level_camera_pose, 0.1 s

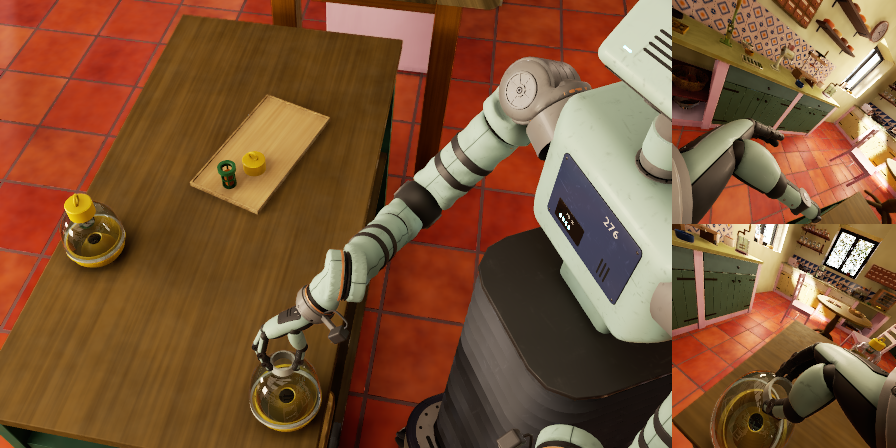R -93 1024 500, -3 93 -37, -100 0 9, 31, tips 13 17 104, 18 57 105, 3 63 106. L 74 858 240, -87 28 40, 32 -28 90, 81, tips 13 10 103, 18 -89 104, 3 -89 105. Base. Camera 1987, 0 79 61, 100 0 0
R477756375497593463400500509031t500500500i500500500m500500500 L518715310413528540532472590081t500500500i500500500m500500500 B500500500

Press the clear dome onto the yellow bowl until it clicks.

R477756375497594466400500509016t502530490i499485495m501486495
